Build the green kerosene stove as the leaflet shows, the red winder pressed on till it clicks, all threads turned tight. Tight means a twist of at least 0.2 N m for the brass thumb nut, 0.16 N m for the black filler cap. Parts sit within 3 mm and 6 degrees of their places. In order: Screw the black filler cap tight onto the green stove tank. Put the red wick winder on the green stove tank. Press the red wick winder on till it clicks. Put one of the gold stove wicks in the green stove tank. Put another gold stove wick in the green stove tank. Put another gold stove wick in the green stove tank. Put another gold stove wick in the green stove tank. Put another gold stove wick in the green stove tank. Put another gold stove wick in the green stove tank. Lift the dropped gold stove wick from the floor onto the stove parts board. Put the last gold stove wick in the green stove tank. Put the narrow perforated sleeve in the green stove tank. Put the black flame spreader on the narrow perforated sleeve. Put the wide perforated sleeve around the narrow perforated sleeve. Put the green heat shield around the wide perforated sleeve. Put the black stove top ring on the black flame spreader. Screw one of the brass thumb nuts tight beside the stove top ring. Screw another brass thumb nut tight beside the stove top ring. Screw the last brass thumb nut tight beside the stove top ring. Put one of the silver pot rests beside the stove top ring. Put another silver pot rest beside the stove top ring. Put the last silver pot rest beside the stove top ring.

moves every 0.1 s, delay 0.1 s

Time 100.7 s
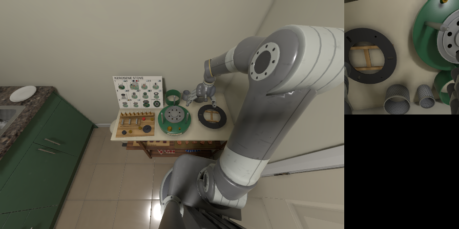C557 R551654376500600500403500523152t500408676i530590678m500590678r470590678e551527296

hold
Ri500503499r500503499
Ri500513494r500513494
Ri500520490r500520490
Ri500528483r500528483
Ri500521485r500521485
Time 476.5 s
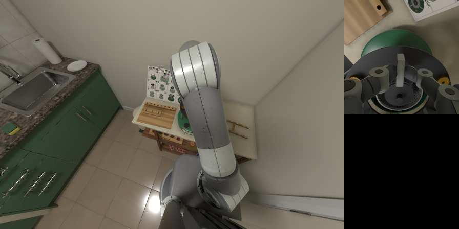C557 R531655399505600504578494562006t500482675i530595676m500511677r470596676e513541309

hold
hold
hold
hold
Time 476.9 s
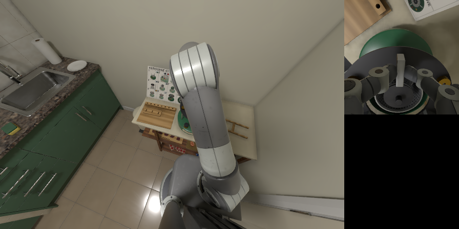C557 R532656398505600504578493562006t500482675i530595676m500511677r470594676e513541309

R500502500501499501500
R501504501
R501507501501499501500
R500509501
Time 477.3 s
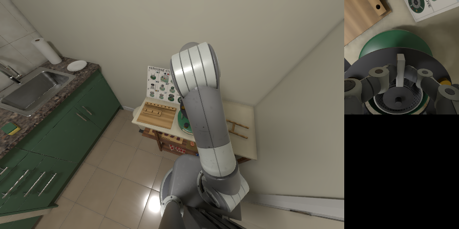C557 R532657399505600505578493563006t500482675i530595676m500511677r470594676e514541309

R500511500
R500512500
R500508500
hold
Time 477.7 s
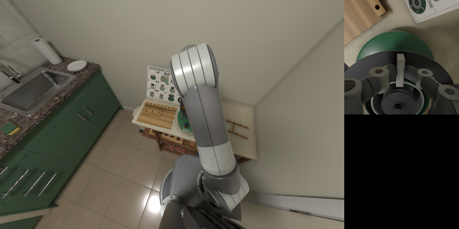C557 R532662399504600505577494563006t500482675i530595676m500511677r470594676e514543311

R500500499
hold
Rt500509497m500486494
R500499500t500503499m500495498
Rt500499500m500501500
Rt500498500m500502500
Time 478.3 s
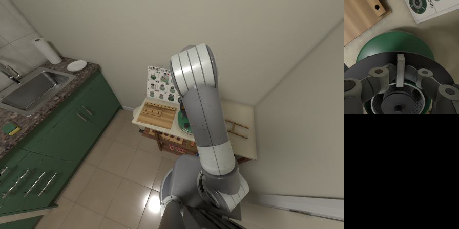C557 R532662399504600505577494563007t500482675i530595676m500512678r470594676e513543311

R500499500t500497500m500503500
Rt500496500m500503500
R500497500t500487500i500515492m500514500r500514493
R500486500499500500500t500480500i500519489m500522500r500517491
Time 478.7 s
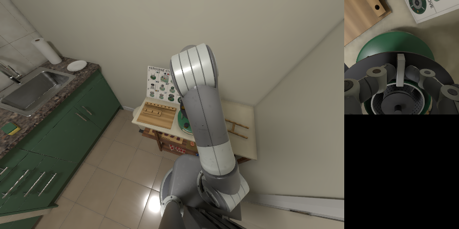C557 R532662399504600505577494563015t500478675i530595676m500516678r470594676e514543311

R499472502499500501500t500474500i500519489m500527500r500521488
R494459509498500502500t500482500i500516489r500518488
R486450518498500502500t500490500i500511491m500511500r500512490
R477453529497500501500i500507494r500506494
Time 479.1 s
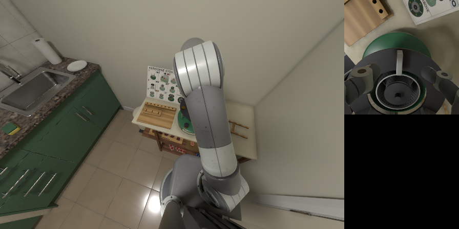C557 R530647402502600504577496563065t500454676i530619662m500543678r470620662e515540309

R471460536497500501500i500505496r500505496
R475471532498500502500r500503497
R483480522
R492489510r500505496
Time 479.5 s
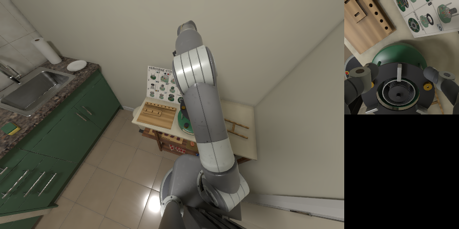C557 R519631414500600501578500563069t500453676i530624658m500545678r470620661e515546315

Rr500503497
hold
Rr500505496
hold
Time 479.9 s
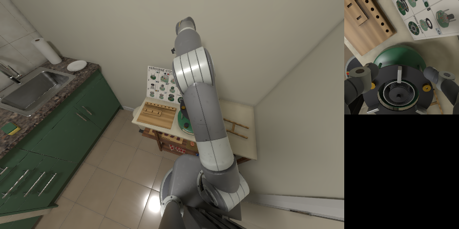C557 R518630416500600501577500563069t500453676i530625657m500545678r470618663e515548318

hold
Rr500505496
hold
Rr500502498
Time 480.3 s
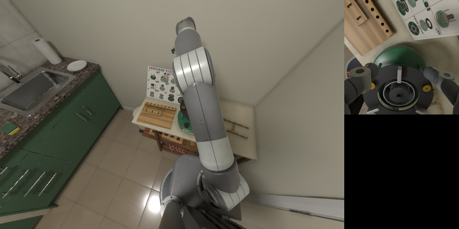C557 R518630416500600501578500563069t500453676i530625657m500545678r470624658e515548318

R500500500499500500500
hold
R500500500500500500500
hold
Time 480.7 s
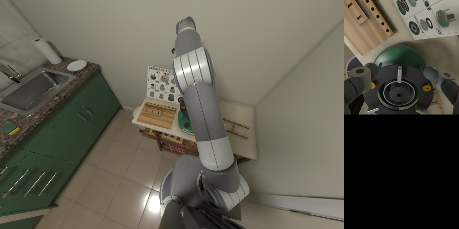C557 R518630416500600500578500563069t500453676i530625657m500545678r470625657e515549318

hold
hold
hold
hold
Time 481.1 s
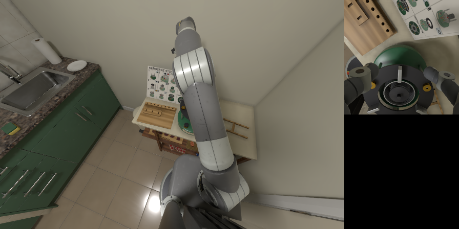C557 R518630416500600500578500563069t500453676i530625657m500545678r470625657e515548318

done
